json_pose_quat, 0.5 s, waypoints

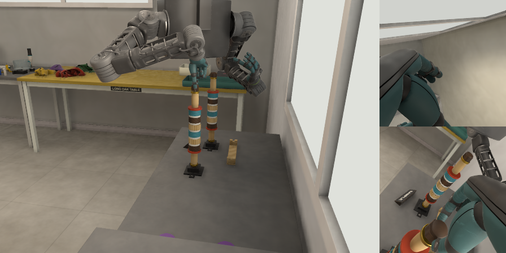R 300 -112 404, 0 0 -100, -81 59 0, 16, tips 12 25 125, 19 66 126, 7 45 70, -10 42 62. L 204 150 492, -18 -76 63, -96 -2 -29, 96, tips 15 12 123, 21 -106 124, 4 -106 125, -13 -107 122. Base. Camera 1513 -599 695, -88 33 -34, 35 94 1
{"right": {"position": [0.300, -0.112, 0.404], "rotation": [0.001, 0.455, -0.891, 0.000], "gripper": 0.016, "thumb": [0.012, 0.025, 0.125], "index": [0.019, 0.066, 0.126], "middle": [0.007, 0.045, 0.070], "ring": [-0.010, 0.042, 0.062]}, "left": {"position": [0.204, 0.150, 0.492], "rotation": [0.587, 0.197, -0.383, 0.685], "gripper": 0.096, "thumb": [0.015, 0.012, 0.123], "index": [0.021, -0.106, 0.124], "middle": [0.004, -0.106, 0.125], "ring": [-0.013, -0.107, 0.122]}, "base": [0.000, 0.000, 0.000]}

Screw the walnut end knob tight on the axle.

{"right": {"rotation": [0.001, 0.454, -0.891, 0.001], "gripper": 0.023, "thumb": [0.014, 0.021, 0.125], "index": [0.016, 0.072, 0.126], "middle": [0.007, 0.045, 0.069], "ring": [-0.010, 0.042, 0.061]}}
